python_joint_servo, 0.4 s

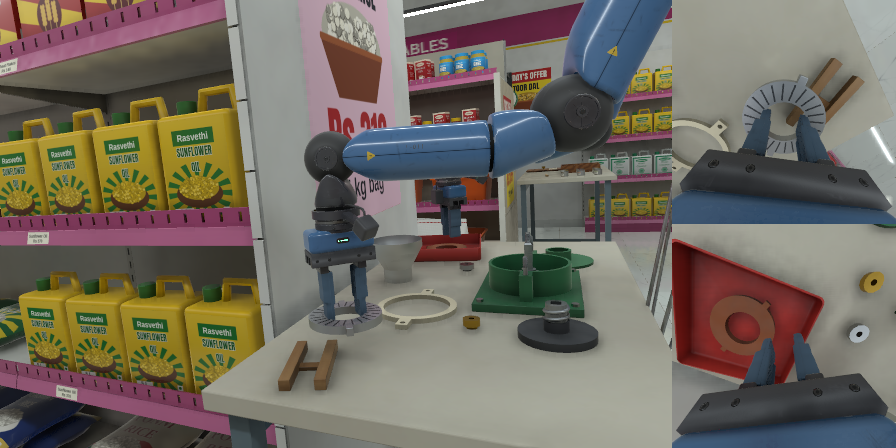R joints 9 12 83 0 -95 -47, 508 -281 914, 0 -1 -100, -62 78 -1, 28. L joints 16 20 72 0 -92 -66, 539 345 914, 0 0 -100, 77 64 0, 37. Torso joints 830. Base. Camera 246 954 1140, 43 -89 -14, -90 -42 -9
right.servo_j([0.149, 0.212, 1.444, -0.006, -1.653, -0.823])
right.gripper.move(0.028)
left.servo_j([0.273, 0.348, 1.251, -0.002, -1.602, -1.146])
left.gripper.move(0.037)
torso.move(0.830)
base.move(0.000, 0.000, 0.000)

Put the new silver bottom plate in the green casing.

right.servo_j([-0.063, 0.078, 1.607, -0.004, -1.684, -0.624])
left.servo_j([0.122, 0.146, 1.610, -0.003, -1.755, -0.748])
left.gripper.move(0.050)
